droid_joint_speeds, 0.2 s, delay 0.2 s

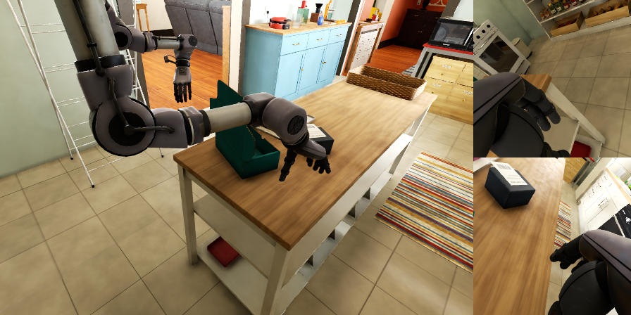R joints -4 16 93 15 -52 1, 462 -366 157, 0 0 -100, 100 0 0, 96, tips 15 -12 123, 26 105 124, 5 106 125, -16 106 122, -40 102 103. L joints 17 18 65 47 -106 -124, 391 345 122, 0 0 -100, 49 87 0, 33, tips 15 -22 124, 23 -71 125, 5 -71 125, -13 -71 122, -33 -72 110. Torso joints 654. Base. Camera 3 -730 592, 45 67 -58, 85 -53 5

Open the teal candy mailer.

[0.01, 0.00, 0.00, 0.00, 0.00, 0.00, 0.00, 0.000, 0.000, 0.000, 0.000, 0.000, 0.000, 0.000, 0.000, 0.000, 0.000, 0.000, 0.000, 0.000, 0.000, 0.000, 0.01, 0.00, -0.01, 0.00, 0.00, 0.00, 0.65, 0.000, 0.000, 0.000, 0.000, 0.000, 0.000, 0.000, 0.000, 0.000, 0.000, 0.000, 0.000, 0.000, 0.000, 0.000, 0.000, 0.003, 0.092, -0.56]
